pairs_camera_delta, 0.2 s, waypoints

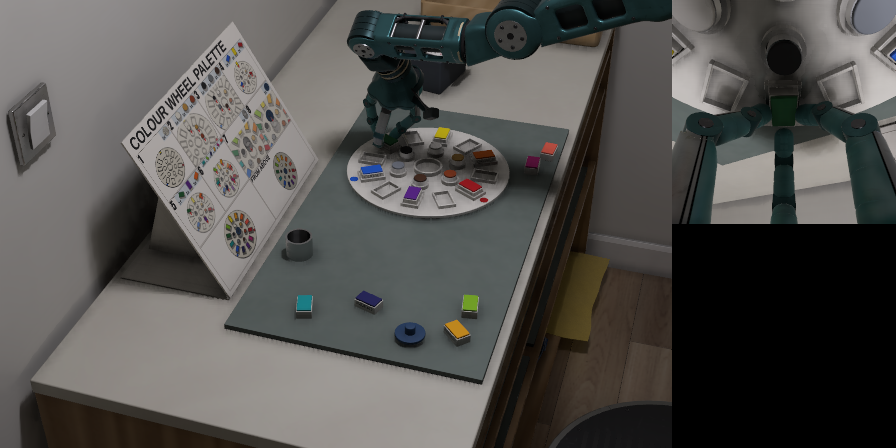R 87 -168 2075, -16 67 72, -97 4 -25, 19, tips 0 -21 152, 18 10 152, -11 6 149. Base. Camera 1121, -3 -81 -58

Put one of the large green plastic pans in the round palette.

position x=+0 y=+1 z=+1 grip=-1 thumb thumb_x=+0 thumb_y=-1 thumb_z=+0 index index_x=+1 index_y=+0 index_z=+0 middle middle_x=+0 middle_y=+1 middle_z=+0 | base forward=+1 left=+0 turn_left=+0.0
